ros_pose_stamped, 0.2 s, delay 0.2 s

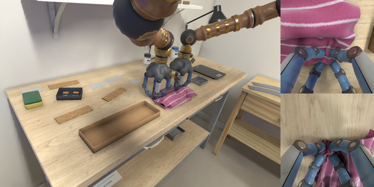R 608 -372 918, 0 0 -100, -70 71 0, 20, tips 0 -19 179, 21 0 178, -1 20 178, -22 -1 178. L 625 -202 918, 0 1 -100, -70 71 0, 19, tips 0 19 178, 20 0 178, 0 -20 179, -22 0 178. Base. Camera 161 407 1367, 59 -63 -51, -68 -72 10
right_pose: {position: {x: 0.6078, y: -0.3724, z: 0.9183}, orientation: {x: -0.381, y: 0.925, z: -0.001, w: 0.001}}
right_gripper: {position: 0.0198}
right_thumb: {thumb_x: 0.0000, thumb_y: -0.0193, thumb_z: 0.1789}
right_index: {index_x: 0.0213, index_y: -0.0005, index_z: 0.1785}
right_middle: {middle_x: -0.0005, middle_y: 0.0201, middle_z: 0.1783}
right_ring: {ring_x: -0.0217, ring_y: -0.0006, ring_z: 0.1782}
left_pose: {position: {x: 0.6250, y: -0.2022, z: 0.9182}, orientation: {x: -0.381, y: 0.925, z: 0.002, w: 0.003}}
left_gripper: {position: 0.0193}
left_thumb: {thumb_x: 0.0000, thumb_y: 0.0189, thumb_z: 0.1784}
left_index: {index_x: 0.0200, index_y: -0.0003, index_z: 0.1783}
left_middle: {middle_x: 0.0001, middle_y: -0.0200, middle_z: 0.1789}
left_ring: {ring_x: -0.0219, ring_y: 0.0000, ring_z: 0.1782}
base: {forward: 0.0000, left: 0.0000, turn_left: 0.000}

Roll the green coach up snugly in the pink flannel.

right_pose: {position: {x: 0.6037, y: -0.3694, z: 0.9160}, orientation: {x: -0.381, y: 0.925, z: 0.000, w: 0.000}}
right_gripper: {position: 0.0059}
right_thumb: {thumb_x: 0.0000, thumb_y: -0.0111, thumb_z: 0.1789}
right_index: {index_x: 0.0149, index_y: 0.0005, index_z: 0.1786}
right_middle: {middle_x: -0.0003, middle_y: 0.0135, middle_z: 0.1784}
right_ring: {ring_x: -0.0152, ring_y: -0.0004, ring_z: 0.1783}
left_pose: {position: {x: 0.6204, y: -0.2051, z: 0.9161}, orientation: {x: -0.381, y: 0.925, z: 0.002, w: 0.001}}
left_gripper: {position: 0.0056}
left_thumb: {thumb_x: 0.0000, thumb_y: 0.0121, thumb_z: 0.1786}
left_index: {index_x: 0.0132, index_y: -0.0003, index_z: 0.1785}
left_middle: {middle_x: 0.0001, middle_y: -0.0122, middle_z: 0.1789}
left_ring: {ring_x: -0.0154, ring_y: 0.0000, ring_z: 0.1783}
base: {forward: -0.0001, left: 0.0000, turn_left: 0.000}
